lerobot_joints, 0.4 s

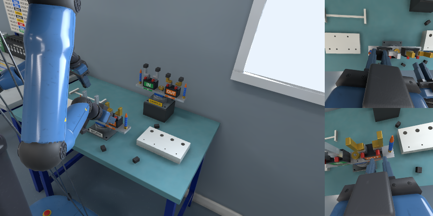R joints -30 -41 124 -30 -45 44, 324 -166 149, 71 0 -70, 1 -100 0, 23. L joints -35 -7 128 -10 -101 23, 396 40 241, 37 -6 -93, -15 -99 0, 18. Torso joints 837. Base. Camera -327 -715 779, 77 34 -55, 46 -88 10
{"right_j1.pos": -30.1, "right_j2.pos": -41.4, "right_j3.pos": 123.7, "right_j4.pos": -30.1, "right_j5.pos": -45.0, "right_j6.pos": 44.0, "right_grip.pos": 25, "left_j1.pos": -34.9, "left_j2.pos": -7.0, "left_j3.pos": 127.9, "left_j4.pos": -9.5, "left_j5.pos": -100.9, "left_j6.pos": 22.6, "left_grip.pos": 19, "t1.pos": 837.3, "forward.pos": 0.0, "left.pos": 0.0, "turn_left.pos": 0.0}

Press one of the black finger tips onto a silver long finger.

{"right_j1.pos": -30.1, "right_j2.pos": -41.4, "right_j3.pos": 123.7, "right_j4.pos": -30.1, "right_j5.pos": -45.0, "right_j6.pos": 44.0, "right_grip.pos": 25, "left_j1.pos": -38.2, "left_j2.pos": -8.6, "left_j3.pos": 127.1, "left_j4.pos": -13.6, "left_j5.pos": -100.6, "left_j6.pos": 33.5, "left_grip.pos": 2, "t1.pos": 837.3, "forward.pos": 0.0, "left.pos": -0.1, "turn_left.pos": 0.0}
